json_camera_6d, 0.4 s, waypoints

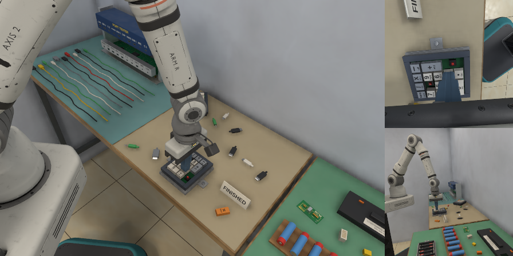R -20 107 760, -5 72 69, -68 49 -55, 0. Base. Camera 1479, 4 -72 -69
{"arm": {"position": [-0.020, 0.107, 0.760], "rotation": [0.734, 0.496, -0.464, -0.678, 0.486, -0.552], "gripper": 0.000}, "base": [0.000, 0.000, 0.000]}

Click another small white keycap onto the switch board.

{"arm": {"position": [-0.020, 0.118, 0.770], "rotation": [0.734, 0.497, -0.463, -0.677, 0.486, -0.552], "gripper": 0.000}, "base": [0.000, 0.000, 0.001]}
